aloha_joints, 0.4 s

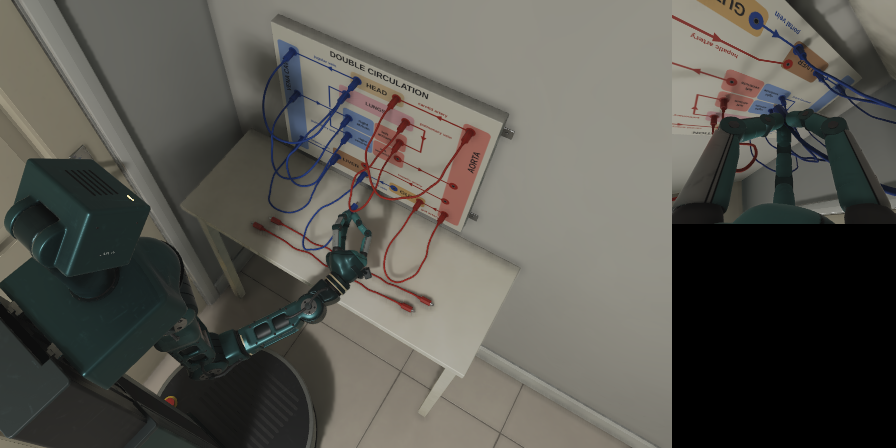R joints 26 -7 108 -82 19 -1, 538 -46 156, 81 55 21, -54 84 -10, 5, tips 0 -9 150, 10 6 151, -10 6 151. Torso joints 515. Base. Camera 30 -455 1262, 37 33 -87, 64 -76 -2
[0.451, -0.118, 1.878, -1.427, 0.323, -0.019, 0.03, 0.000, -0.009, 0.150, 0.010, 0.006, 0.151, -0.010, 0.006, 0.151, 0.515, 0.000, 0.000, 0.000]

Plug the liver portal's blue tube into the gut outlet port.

[0.543, 0.023, 1.867, -1.798, 0.562, 0.004, 0.00, 0.000, -0.009, 0.149, 0.006, 0.003, 0.149, -0.005, 0.003, 0.148, 0.515, 0.000, 0.000, 0.000]
